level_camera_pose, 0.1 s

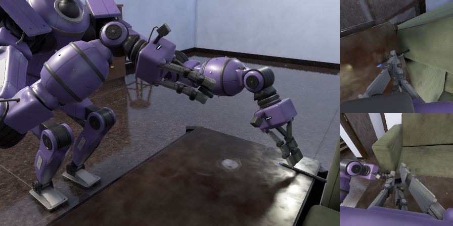R 83 192 624, 87 40 -30, -44 34 -83, 8. L 359 419 681, 40 82 -40, 59 -57 -57, 0. Camera 463, 0 38 92, 100 0 0
R521548406587540470456534417008 L590605420540582460559443443000

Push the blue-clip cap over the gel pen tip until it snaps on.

R521548406587540470456534417000 L590606420541582459558442443001
